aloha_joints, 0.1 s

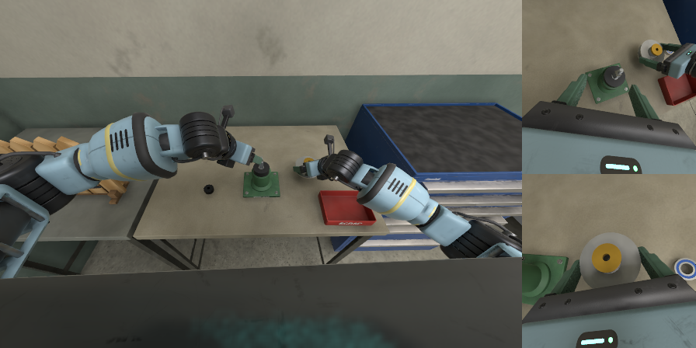R joints 55 41 -54 103 -151 59 39, 580 -206 59, 68 18 -71, 25 -97 0, 98. L joints 89 31 -79 112 -129 69 52, 512 26 186, 52 -37 -77, -53 -85 5, 76. Torso joints 490. Base. Head -2 50. Camera 126 -3 560, 64 -2 -77, -4 -100 0
[1.560, 0.540, -1.382, 1.957, -2.243, 1.208, 0.906, 0.69, 0.955, 0.722, -0.940, 1.789, -2.627, 1.033, 0.682, 0.89, 0.490, 0.000, 0.000, 0.000, -0.039, 0.872]

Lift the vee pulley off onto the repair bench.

[1.510, 0.509, -1.412, 1.932, -2.366, 1.099, 0.849, 0.69, 0.913, 0.705, -0.948, 1.745, -2.671, 0.977, 0.686, 0.82, 0.491, 0.000, 0.000, 0.000, -0.038, 0.872]
